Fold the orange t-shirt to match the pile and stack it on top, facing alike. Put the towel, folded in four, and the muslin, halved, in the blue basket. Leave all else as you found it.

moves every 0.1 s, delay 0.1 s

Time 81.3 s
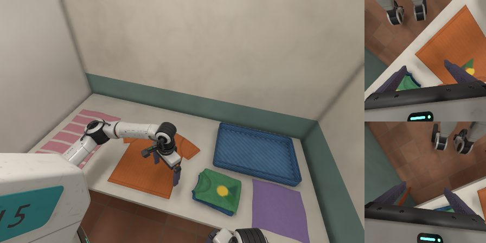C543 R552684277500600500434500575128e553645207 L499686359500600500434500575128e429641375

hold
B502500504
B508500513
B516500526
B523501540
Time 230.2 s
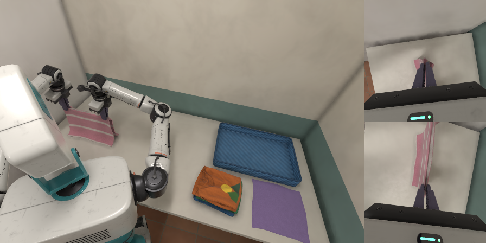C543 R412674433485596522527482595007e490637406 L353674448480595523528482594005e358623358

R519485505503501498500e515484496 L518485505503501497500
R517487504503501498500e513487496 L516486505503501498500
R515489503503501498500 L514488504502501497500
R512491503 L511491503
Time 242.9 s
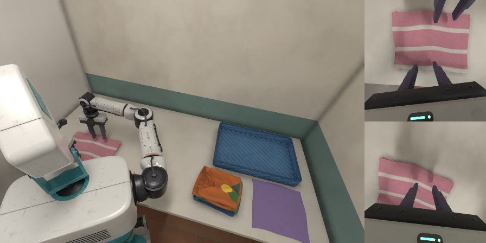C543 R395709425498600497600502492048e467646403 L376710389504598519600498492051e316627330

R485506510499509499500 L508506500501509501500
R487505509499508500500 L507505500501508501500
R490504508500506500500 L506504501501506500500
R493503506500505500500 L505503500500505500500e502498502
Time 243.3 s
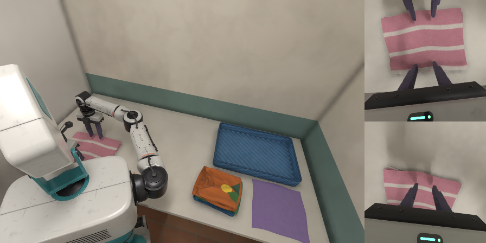C543 R389712429499600495598500480048e456647399 L379712390505598520598499480051e317628332

R496501503
L501500500
hold
hold
hold
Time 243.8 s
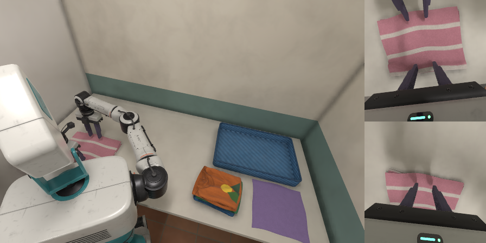C543 R388712430499600495598500478048e455647398 L380712390505598520598499478051e318627333

hold
hold
L500500499
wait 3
R500503500 L500503500
R500507500 L500507500
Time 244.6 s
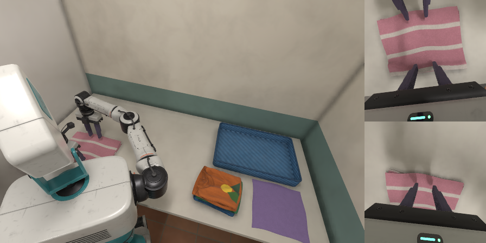C543 R388712430499600495598500478048e455647398 L380712389505598520598499478051e318628333

R500511500 L501510500
R501513500 L501511500
R501513500 L501512500501500500500
R500512500 L502512499
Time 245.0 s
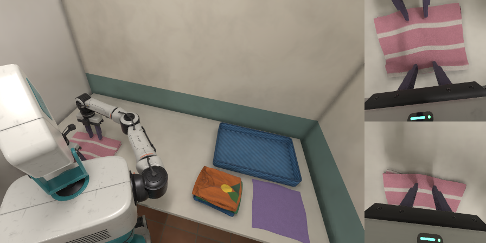C543 R388717430499600495598500478048e455650398 L380717389505598520598499478051e318630334

R500510500 L501509499
R500507500500500500496 L500506500500500500493
R500504500 L500504500
R500503500500501499490 L500503500500501500490
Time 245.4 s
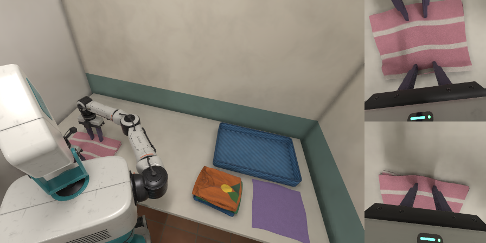C543 R388720430499600495598500478048e455651398 L381720389505598520598500478048e318631335

L500503500500502500494
R500502500500502500493 L500502500500501500490
L500502500499501501500
R500502500499501500494 L500502500499501501494
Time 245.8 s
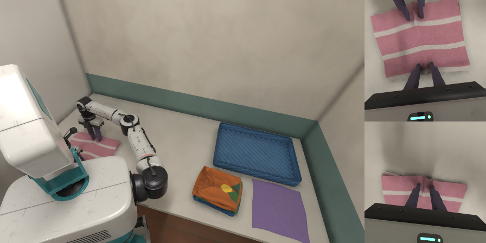C543 R388720430499600495597500476032e455651398 L381720389505598521597500476031e318631335

R500502500499501500500 L499502500500501500500
R500503500500501500493 L499503500500502500493
R500502500500502500500
R501502500500502499493 L500503499499501500494
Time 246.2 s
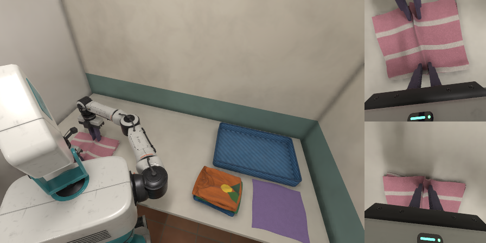C543 R388720430499600495597500475020e455651398 L381720389505598521597500474020e318631335

L500503499500501500500
R500503500500501500493 L500503499500501500492
R500502500500501500493 L500503499499502501492
R500502500499501500500 L499503500499502501495
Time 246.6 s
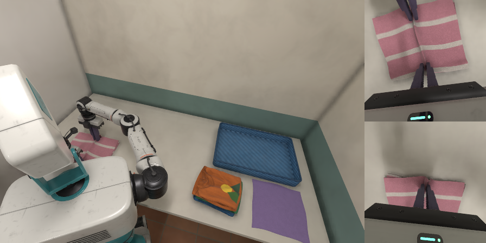C543 R388720430499600495596500472007e455651398 L381720389505598521596501473010e318631335

R500503500499502500500 L499503500500501500495
L499503499500501500495
R501502500500501500500
R501502500500501500500 L499503500499501501500
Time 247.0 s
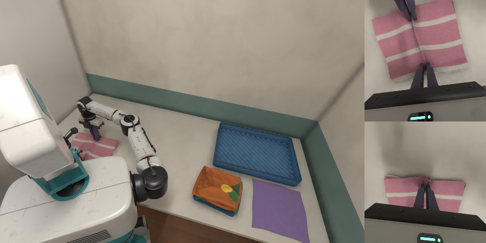C543 R388720430499600495596500471007e455651398 L381720389505598521596501471008e318631335

hold
R500503501
hold
hold
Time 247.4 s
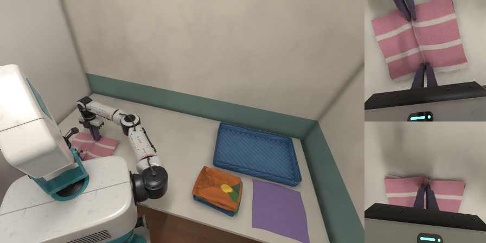C543 R388720430498600495595500470007e455652398 L381720389505598520595502470008e318631335

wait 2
R500499501 L499500500
R501496501 L499497500
R501493501 L499493500
R500489501 L500489500
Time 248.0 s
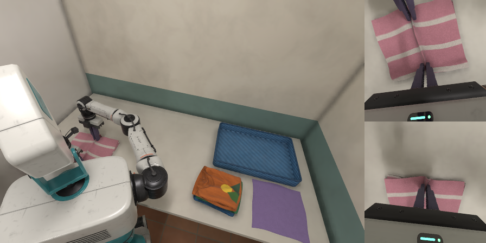C543 R388719430499600495595500470006e455651398 L381719389505598520595501470008e318631335

R500486501 L500487501
R500485501 L500486501
R501485501 L500485501
R501484501 L500484501e501490496
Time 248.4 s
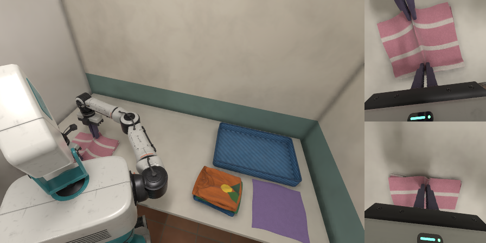C543 R388713431498600495595500470006e455647398 L381713390505598520595502470008e318628334

R501484502 L500484501
R500484501 L500484501
R500485501 L500485501
R500486501 L499486501
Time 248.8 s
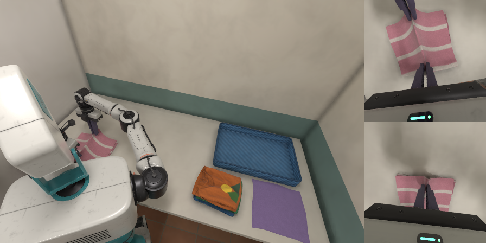C543 R388706431499600495595500470006e454644397 L381706390505598520595502470008e319625332

R501488501 L500488501
R501489501 L500490501
R500491501 L500492501
R500494500 L500494500
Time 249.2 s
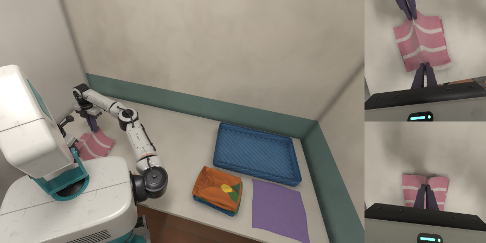C543 R389701431498600495595500470006e454641397 L380701391505598520595502470008e319623331

L500497500
hold
R500500501
hold
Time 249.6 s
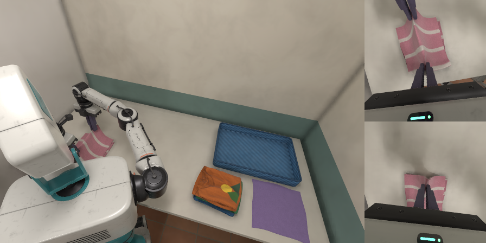C543 R389700431499600495595500470006e454641396 L380700391505598520595502470008e319623331

R500500500
L500499500
R501496500500501499500 L500496500
R501492500 L500492500500501500500
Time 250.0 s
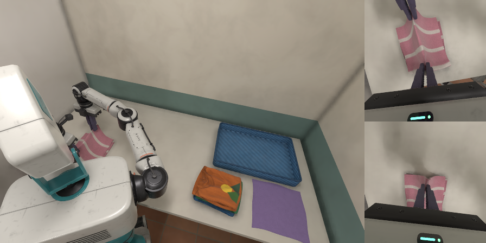C543 R389699431499600495595500470006e454641396 L380699391505598520595502470008e319623331

R501489499 L500489500
R502487500 L500487500
R503484500500501500500 L500485500500501500500
R503483499 L500483500
